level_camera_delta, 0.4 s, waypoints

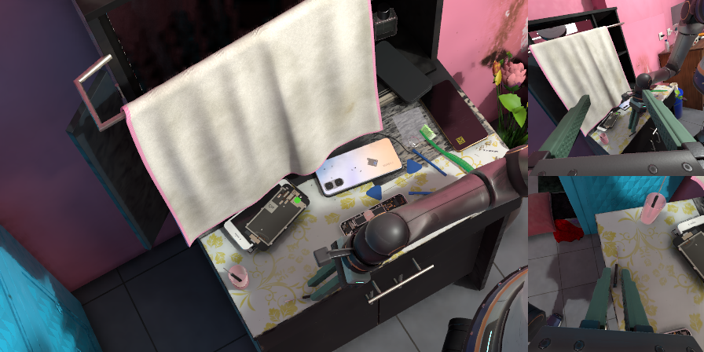R -80 1478 492, -55 83 -11, -19 0 98, 16. L -117 1168 245, 24 7 97, 94 24 -25, 80. Camera 1518, -11 89 44, 99 12 0

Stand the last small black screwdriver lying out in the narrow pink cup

R500511500500501500500
